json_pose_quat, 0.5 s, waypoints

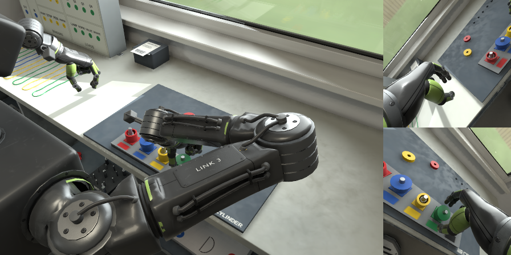R 404 -77 69, -1 -1 -100, 100 7 -1, 58, tips 16 10 124, 24 84 125, 6 84 125, -10 40 62, -21 39 57. L 408 320 158, -1 0 -100, -94 34 1, 31, tips 15 -24 124, 24 -70 125, 6 -70 125, -10 -40 66, -21 -39 60. Base. Camera -62 -485 709, 59 48 -65, 61 -79 -2
{"right": {"position": [0.404, -0.077, 0.069], "rotation": [0.001, -0.683, -0.730, 0.008], "gripper": 0.058, "thumb": [0.016, 0.010, 0.124], "index": [0.024, 0.084, 0.125], "middle": [0.006, 0.084, 0.125], "ring": [-0.010, 0.040, 0.062], "little": [-0.021, 0.039, 0.057]}, "left": {"position": [0.408, 0.320, 0.158], "rotation": [0.007, 0.574, -0.819, -0.003], "gripper": 0.031, "thumb": [0.015, -0.024, 0.124], "index": [0.024, -0.070, 0.125], "middle": [0.006, -0.070, 0.125], "ring": [-0.010, -0.040, 0.066], "little": [-0.021, -0.039, 0.060]}, "base": [0.000, 0.000, 0.000]}

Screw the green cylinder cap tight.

{"right": {"position": [0.404, -0.080, 0.071], "rotation": [0.005, -0.331, -0.944, 0.006], "thumb": [0.016, 0.009, 0.124], "middle": [0.006, 0.085, 0.125], "ring": [-0.010, 0.040, 0.066], "little": [-0.021, 0.039, 0.060]}, "left": {"rotation": [0.006, 0.574, -0.819, -0.004], "little": [-0.021, -0.039, 0.059]}}
